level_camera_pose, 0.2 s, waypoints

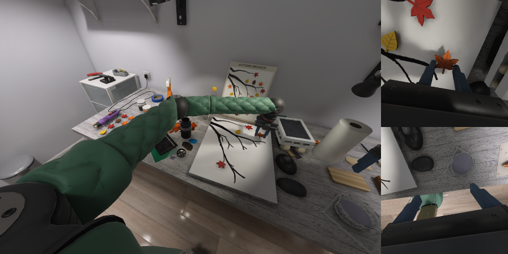R 554 358 198, 0 100 0, 93 0 -36, 110. L 424 577 584, -1 100 0, 92 1 -38, 39. Base. Head 21 41. Camera 1397, -1 66 75, 100 1 0
R639589300500600500593500464110 L606644396499600500592501462039 B500500500 E500500

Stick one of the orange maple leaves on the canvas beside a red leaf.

R638589300500600500593500464110 L608645396499600500592501462029 B500500499 E497498
